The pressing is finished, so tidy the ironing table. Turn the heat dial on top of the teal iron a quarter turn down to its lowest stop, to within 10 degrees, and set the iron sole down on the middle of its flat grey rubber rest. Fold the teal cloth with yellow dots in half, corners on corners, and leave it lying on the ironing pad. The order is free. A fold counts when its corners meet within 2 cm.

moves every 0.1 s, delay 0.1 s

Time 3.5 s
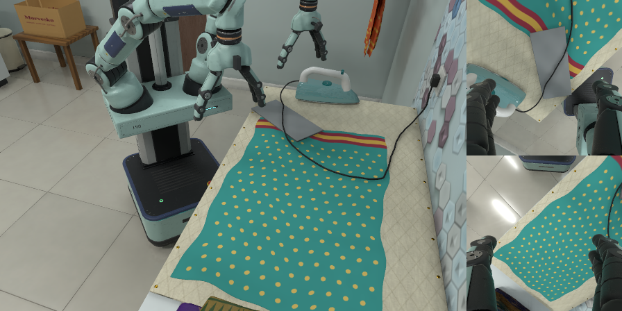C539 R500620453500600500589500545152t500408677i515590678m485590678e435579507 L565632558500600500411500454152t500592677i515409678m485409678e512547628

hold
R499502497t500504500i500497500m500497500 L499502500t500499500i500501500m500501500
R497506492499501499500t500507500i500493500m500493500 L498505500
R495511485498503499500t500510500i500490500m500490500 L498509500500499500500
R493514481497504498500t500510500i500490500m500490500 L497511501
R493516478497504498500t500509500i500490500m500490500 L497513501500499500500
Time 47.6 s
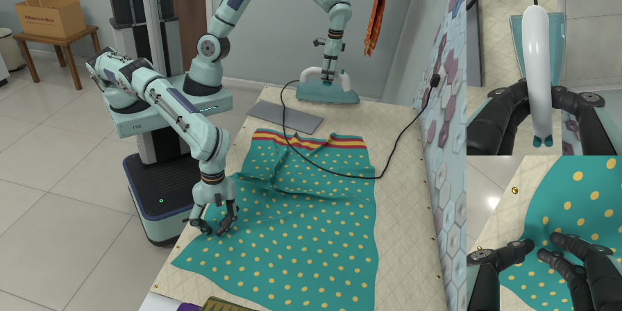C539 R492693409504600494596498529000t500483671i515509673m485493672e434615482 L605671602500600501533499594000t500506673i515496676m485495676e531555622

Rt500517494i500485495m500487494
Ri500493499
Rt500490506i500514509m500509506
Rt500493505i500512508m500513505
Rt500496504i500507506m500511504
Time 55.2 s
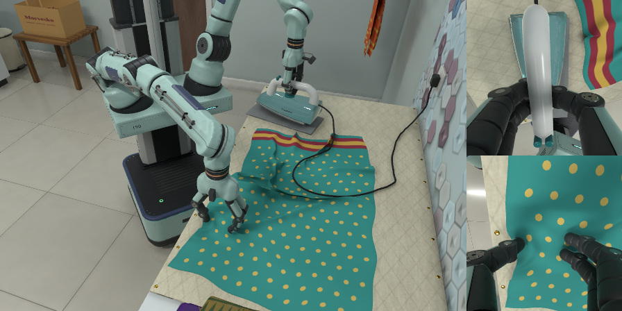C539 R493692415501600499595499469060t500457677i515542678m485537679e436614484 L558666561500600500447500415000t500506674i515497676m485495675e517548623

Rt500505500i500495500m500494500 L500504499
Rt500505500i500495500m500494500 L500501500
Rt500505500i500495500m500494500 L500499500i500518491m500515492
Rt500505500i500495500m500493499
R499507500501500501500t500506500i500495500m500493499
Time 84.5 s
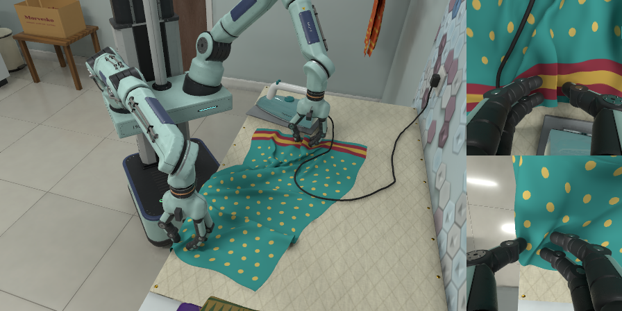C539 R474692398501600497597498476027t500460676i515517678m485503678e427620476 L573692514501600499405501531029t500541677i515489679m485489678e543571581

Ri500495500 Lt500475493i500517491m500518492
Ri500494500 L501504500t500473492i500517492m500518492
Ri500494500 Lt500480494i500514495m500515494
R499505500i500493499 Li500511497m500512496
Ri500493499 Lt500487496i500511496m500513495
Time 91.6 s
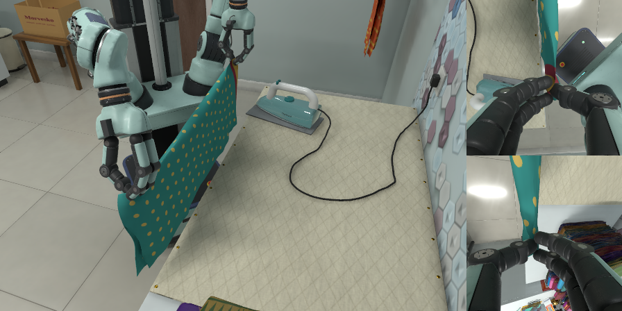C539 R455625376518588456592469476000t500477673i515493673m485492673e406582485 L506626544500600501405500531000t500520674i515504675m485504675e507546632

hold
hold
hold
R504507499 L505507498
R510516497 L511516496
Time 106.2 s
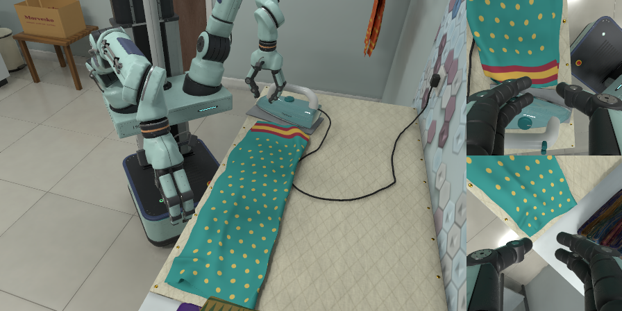C539 R471646382517593467548463420038t500469676i515529678m485530678e418592484 L533663537500600501407500537038t500531676i515470678m485470678e520549609

L520548488499496500500
L520547488499497499500e523517467
L519540490499497499500
L517530491
L516519493
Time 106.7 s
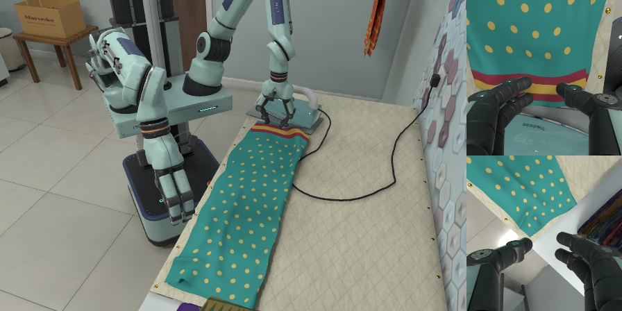C539 R471646382517593467548463420038t500469676i515529678m485530678e418592484 L544686531500600501405499532038t500531676i515470678m485470678e531557593

L516513494
L517506494
L517502493
R500500500 L518500493
L519500493
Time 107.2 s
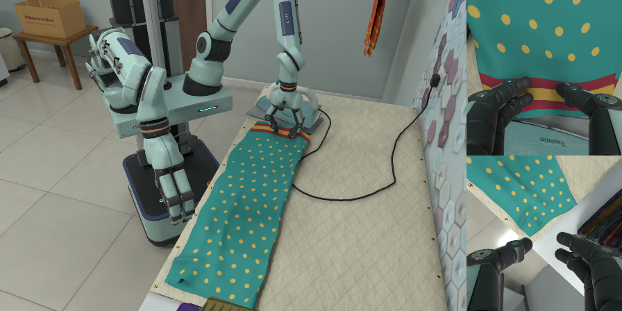C539 R471646383517593467548463420038t500469676i515529678m485530678e418592483 L553691527500600500405500531038t500531676i515470678m485470678e535561589

L519500493
L519500492
L519500492
L519500493
L519500493
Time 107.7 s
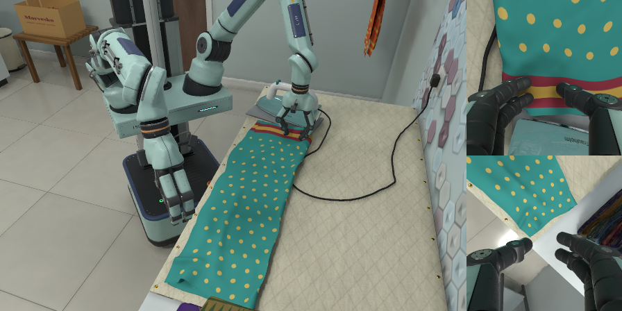C539 R471646382517593467548463420038t500469676i515529678m485530678e418592483 L563691523500600500405500532038t500531676i515470678m485471678e539564587

L518500493
L515500494
L511500495
L506499497
L502500499
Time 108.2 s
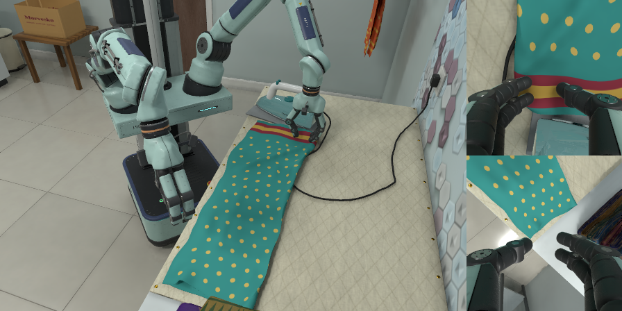C539 R471646383517593467548463420038t500469676i515529678m485530678e418592483 L570691521500600500405500531038t500531676i515471678m485471678e541567585

hold
hold
Li500499500
L500496500t500503500i500495500m500496500
L500489500t500507500i500490500m500493500
L498479499t500510500i500487500m500490500
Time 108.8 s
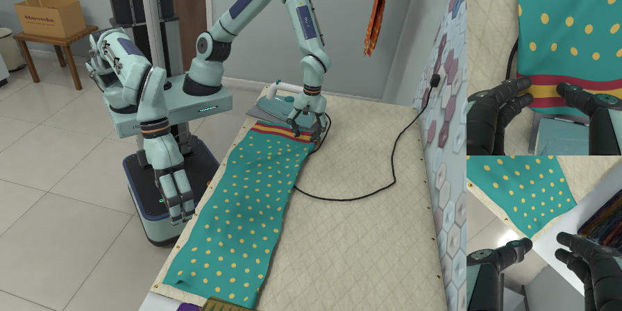C539 R471646382517593467548463420038t500469676i515529678m485530678e418592483 L570689521500600500405500532044t500534676i515467678m485468678e540566585

L494470499t500508500i500492500m500492500
L486462500
L477457502
L471454503
L468453504
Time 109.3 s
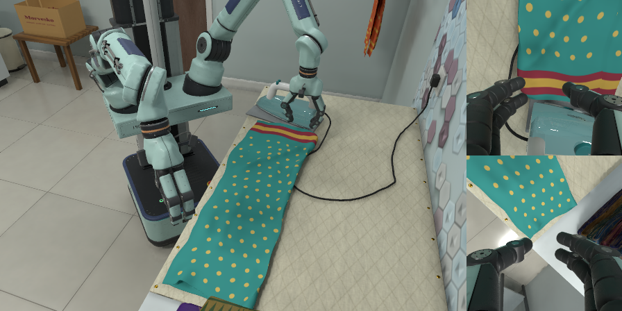C539 R471646383517593467548463420038t500469676i515529678m485530678e418592483 L562669521501600499405501532059t500542676i515459678m485460678e532557594

L468453504
L468453504
L471458503
L476466502
L484479502
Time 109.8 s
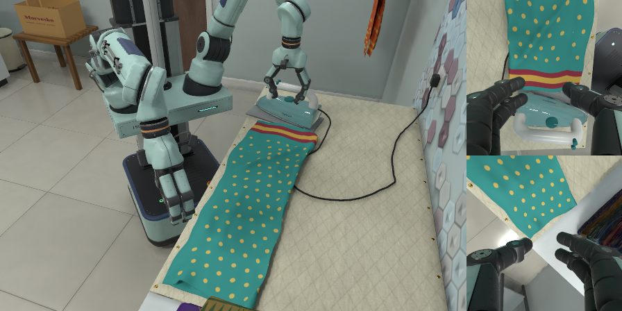C539 R471646383517593467548463420038t500469676i515529678m485530678e418592483 L545646523501600499405501532059t500542676i515459678m485460678e522550604

L493491501
L499498500
hold
hold
R502507496499500499500 L500508503t500499500i500502500m500502500
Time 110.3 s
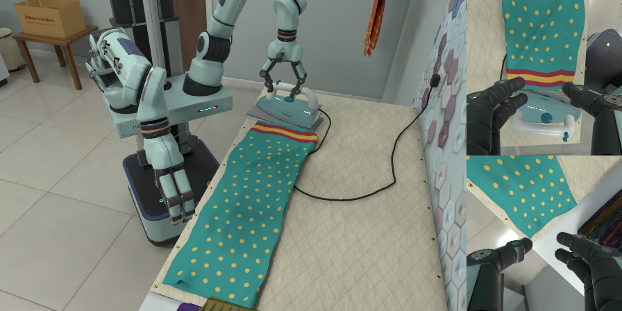C539 R471646383517593467548463420038t500469676i515529678m485530678e418592483 L545644523500600500405500532059t500542676i515459678m485460678e521550605

R505516491497500499500 L500517505t500495500i500505500m500506500
R508526487496500498500 L500526508500501500500t500492500i500509500m500509500
R510530484495501497500 L500531510500502500500t500495500i500505500m500506500
R510533482495501497500 L500533512500502500500t500495500i500505500m500506500
R511534482495500497500 L500534511500502500500t500499500i500501500m500501500
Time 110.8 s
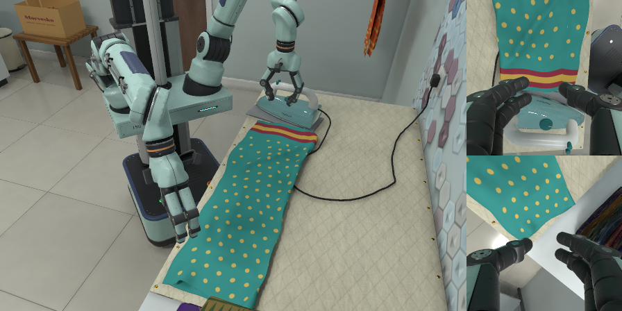C539 R475659376520590461545456422038t500469676i515529678m485530678e419598481 L545658527500600500406500533045t500535676i515466678m485468678e523551604

R511533482494500497500 L500534511500502500500t500493499i500506499m500505499
R511533482494500497500 L500533512t500499500i500502500m500501500
R511533483494500497500 L499533512499502500500t500498500i500502500m500503500
R510532484495500497500 L499534511t500492498i500507498m500507498
R507529488 L500533510500502500500t500499500i500501500m500499500
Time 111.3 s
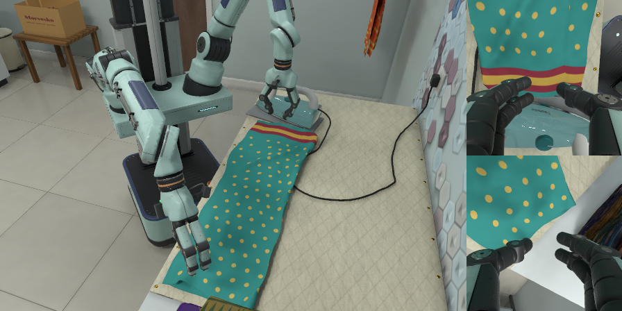C539 R481678366524585453543447427038t500469676i515529678m485530678e422609477 L544678534500600500407500537031t500528675i515473677m485474677e526553601

R504526493 L500531509m500498500
R502520497 L500528506t500504501m500496501e511508491
R500516499500500500500 L500524502t500502501
R500512499 L500519501
R500510500 L500513500
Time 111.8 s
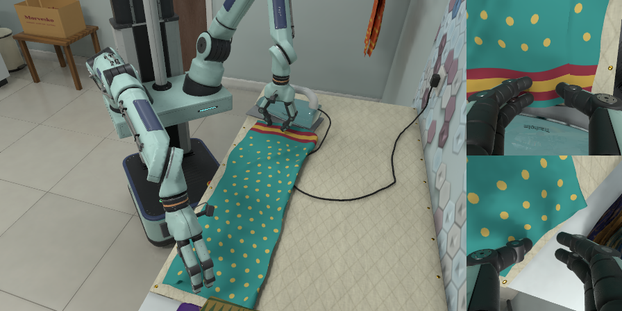C539 R482687365524585453543447427038t500469676i515529678m485530678e423617475 L544690535500600501407500538037t500531677i515471678m485471678e531557596

R500507500 L500509500
R500505500 L500506500
R500504500 L500503500
hold
Rt500498501
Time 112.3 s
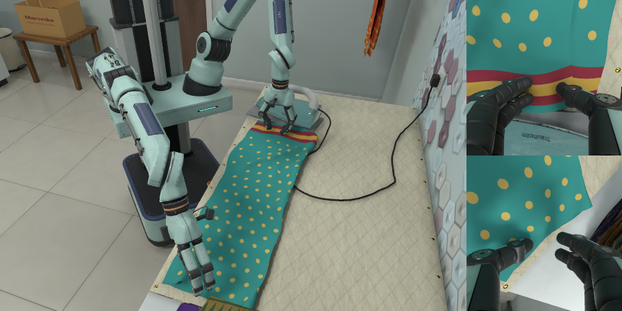C539 R482689365524585453543447427036t500471676i515529678m485530678e423617475 L544692535501600500407501538037t500531677i515471678m485471678e532557594

L500502500500500500500
Rt500497501 Li500499501
Li500498501m500499501
R501503500 L499502500
R501504500t500496501 L498502501
R503504500 L496503501m500499501
R505504500 L494503502
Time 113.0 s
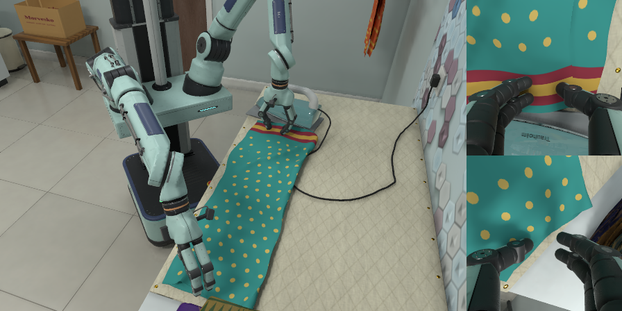C539 R482689365524585453543447427037t500470676i515529678m485530678e423618475 L544692536501600500407501538038t500530677i515470678m485470678e531557594

R507504500 L492503503t500501500i500499500
R509504501 L490503504m500501500
R510504501t500495502 L489503505t500502500m500503500
R510504501 L488503505i500501499
R507504501 L488503505t500503500i500502499m500505499
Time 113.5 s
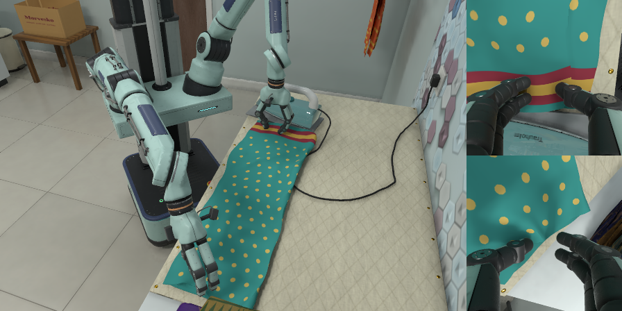C539 R485689365524585453543447427037t500470676i515529678m485530678e425622475 L540692537502600500407502538040t500530676i515469678m485467679e530556595

L488504505
Rt500495501 L488503505i500501500m500506499
L488503505t500499500m500503499
L489503505t500495499i500503499m500505499
R502505501t500494501 L489503505t500492499i500506499m500507499
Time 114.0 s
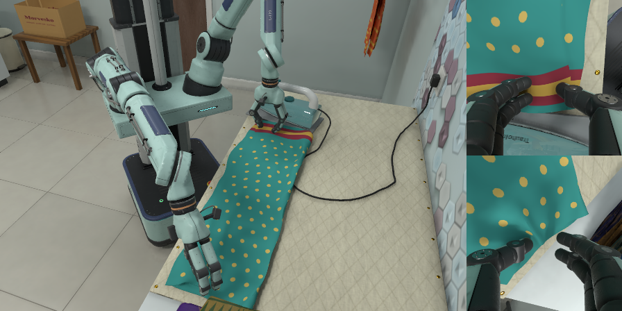C539 R486688365524585453543447427037t500470676i515529678m485530678e426622475 L534692539502600500407502538035t500528675i515470678m485469678e528555596

L491503504
Lt500498500
Rt500494502 L497502501
Lt500502501m500503500
Rt500493502 Lt500503501
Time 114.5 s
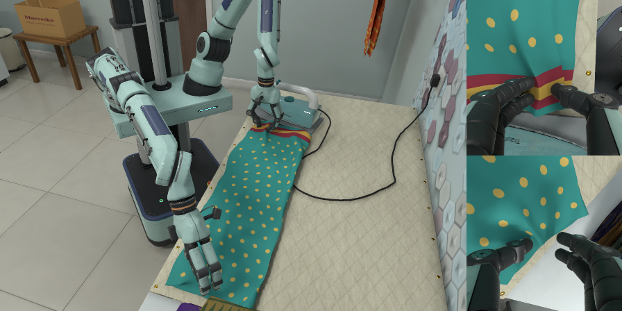C539 R486689365524585453543447427037t500470676i515529678m485530678e426622475 L532692540502600500407501538025t500522674i515475677m485473677e527555596

Li500500501m500501501
Li500499501
Lt500503502
hold
Rt500493502 Lt500502501
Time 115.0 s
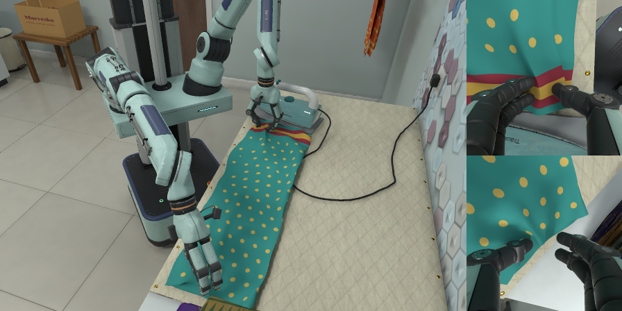C539 R486688365524585453543447427037t500470677i515529678m485530678e426622475 L532692540501600500407501538027t500524676i515475678m485473678e527554597

hold
R503505501
R505505503 L498503501
R507505505t500493502
R508505506 L497503501
R507503505 L497501501
R505498503500500499500 L498496501
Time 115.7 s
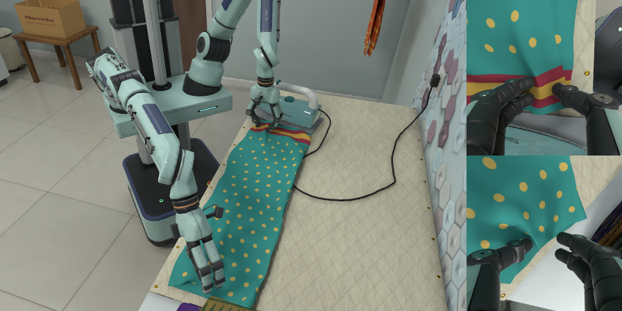C539 R488688367524585453543447427037t500469677i515529678m485530678e427620476 L532692540501600500407501538028t500524676i515474678m485472678e527554597

R501489503t500493501 L499488500
R497478505 L499478500
R492467508501500500500t500500499 L498469500t500504500i500497500m500498500
R485459513503500502500t500505499 L496461501t500505500i500496500m500497500
R481455516505500503500t500506499 L495455500m500497500
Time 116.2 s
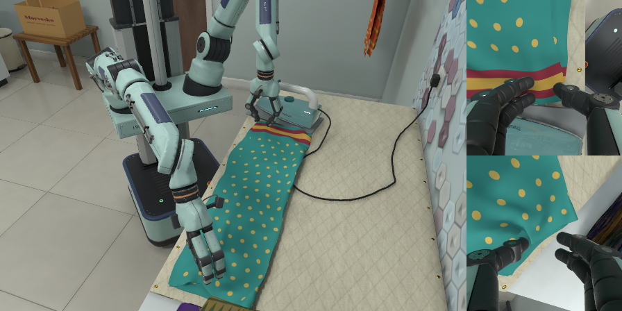C539 R486678370524585453543447427043t500464678i515529678m485530678e424607479 L531682540501600500407501537032t500528676i515473678m485473678e522551606

R478453519507500503500 L495451501
R478454519507500504500 L494450500
R478454519507500504500 L494449500
R480458518507500504500 L495453500
R483465514506500503500 L495462500
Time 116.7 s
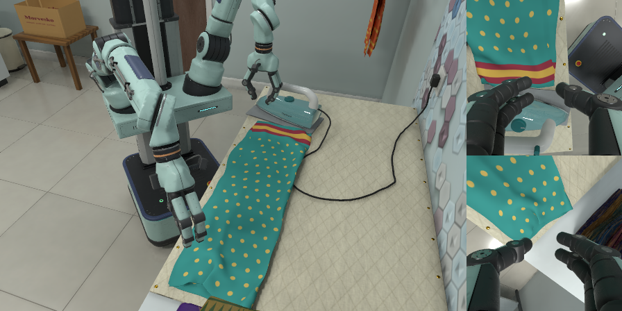C539 R475654379519591462546458422038t500469677i515529678m485530678e418593483 L528656541501600499407501538037t500531676i515471678m485471678e514547621

R489477509504500502500 L497475500501500501500
R495490505 L499489500
hold
hold
hold
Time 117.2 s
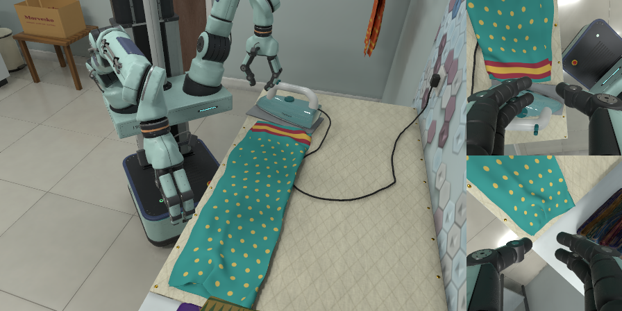C539 R471646382517593466547462420038t500469677i515529678m485530678e418592484 L527647540500600500407500538037t500531676i515471678m485471678e512547623

hold
hold
hold
hold
hold
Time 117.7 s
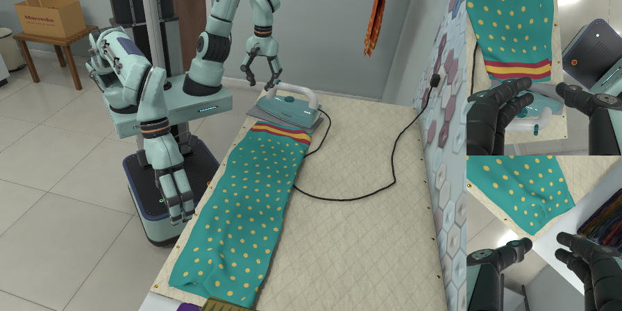C539 R471646382517593466547462420038t500469677i515529678m485530678e418592484 L527647541500600500407500538037t500531676i515471678m485471678e512547623

hold
hold
hold
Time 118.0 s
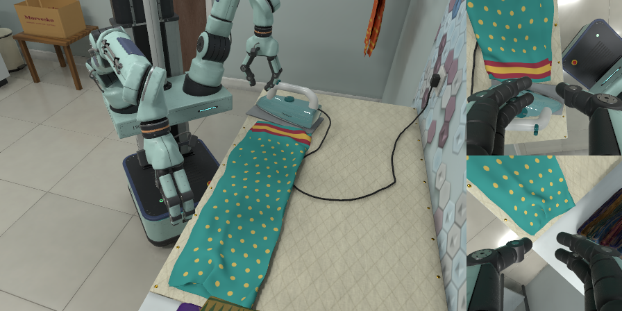C539 R471646382517593466547462420038t500469677i515529678m485530678e418592484 L527647541500600500407500538037t500531676i515471678m485471678e512547623

hold
hold
hold
hold
hold
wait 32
done
